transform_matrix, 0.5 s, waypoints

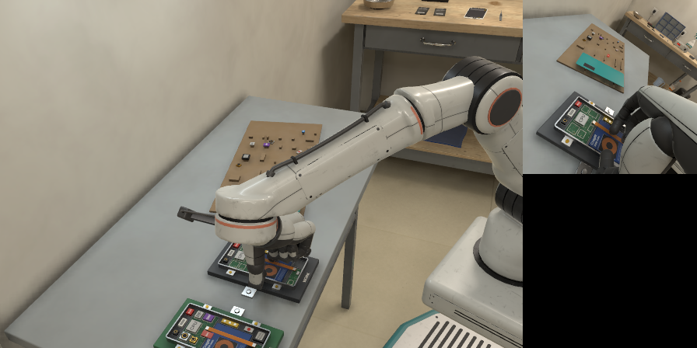R 387 459 22, 6 3 -100, 31 -95 -1, 16, tips 24 40 155, 24 93 157, 9 62 99, -14 58 88, -31 56 80. Base. Camera -74 927 706, 58 -58 -57, -74 -67 -5
matrix: 0.948 0.313 0.058 0.387 0.312 -0.950 0.025 0.459 0.063 -0.006 -0.998 0.022; gripper: 0.016; thumb: 0.024 0.040 0.155; index: 0.024 0.093 0.157; middle: 0.009 0.062 0.099; ring: -0.014 0.058 0.088; little: -0.031 0.056 0.080
base: 0.000 0.000 0.000

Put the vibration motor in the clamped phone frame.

matrix: 0.948 0.313 0.058 0.387 0.312 -0.950 0.025 0.459 0.063 -0.006 -0.998 0.033; gripper: 0.015; thumb: 0.024 0.041 0.155; middle: 0.009 0.062 0.105; ring: -0.014 0.058 0.093; little: -0.031 0.057 0.083
